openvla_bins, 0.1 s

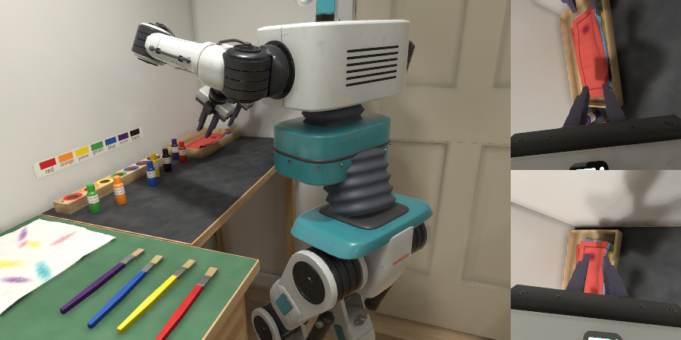R -117 -205 1464, -37 59 71, 77 62 -12, 28. L -188 -144 1312, -37 58 73, 77 63 -11, 29. Base. Camera 397, -5 -94 -34

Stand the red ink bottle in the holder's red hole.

129 124 124 128 128 128 56 129 124 125 128 128 128 57 128 128 128
